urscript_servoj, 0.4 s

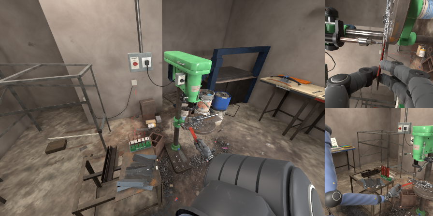R joints -34 29 23 84 18 23 -138, 458 -874 211, 91 -40 5, 4 -5 -100, 0, tips 0 -9 175, 15 10 177, -15 10 177. Torso joints 827. Base. Head -45 32. Camera 113 -73 1084, 60 -60 -53, -71 -71 0
servoj([-0.5977, 0.5088, 0.4050, 1.4607, 0.3193, 0.4043, -2.4070])
rq_move(255)
set_thumb([0.000, -0.009, 0.175])
set_index([0.015, 0.010, 0.177])
set_middle([-0.015, 0.010, 0.177])
set_torso([0.827])
set_base([0.000, 0.000, 0.0000])
set_head([-0.7865, 0.5577])

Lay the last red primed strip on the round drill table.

servoj([-0.6051, 0.5453, 0.3972, 1.4205, 0.2877, 0.4535, -2.3777])
set_thumb([0.000, 0.013, 0.163])
set_index([0.015, -0.014, 0.164])
set_middle([-0.015, -0.011, 0.166])
set_base([0.000, 0.000, 0.0001])
set_head([-0.7839, 0.5575])
